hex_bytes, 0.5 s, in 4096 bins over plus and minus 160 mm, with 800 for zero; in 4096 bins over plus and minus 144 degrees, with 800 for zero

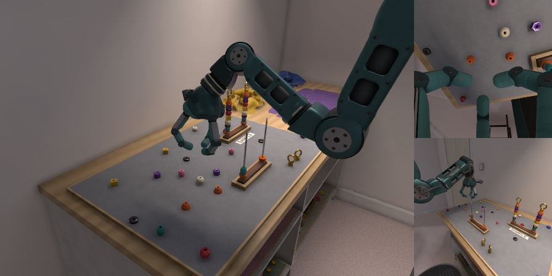R -12 358 652, -9 99 -9, 100 9 3, 32, tips 0 -25 137, 21 12 136, -21 12 137. Base. Camera 510, 1 44 90, 100 -2 0

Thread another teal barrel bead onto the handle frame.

418540B3E8327DC79DC87800800800800800800800800800800800800
